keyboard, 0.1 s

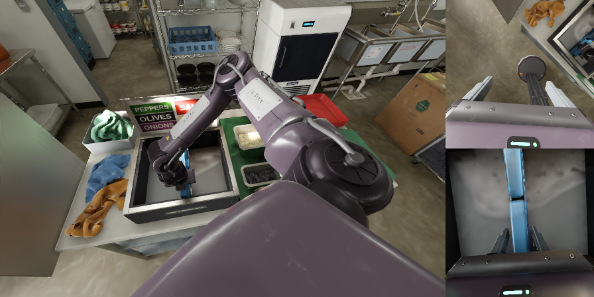R -163 650 329, -5 95 31, 98 0 17, 44. L -399 196 -47, 0 100 0, 68 0 73, 110. Base. Head -47 52. Camera 730, 0 79 62, 100 0 0

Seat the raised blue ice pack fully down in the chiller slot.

-
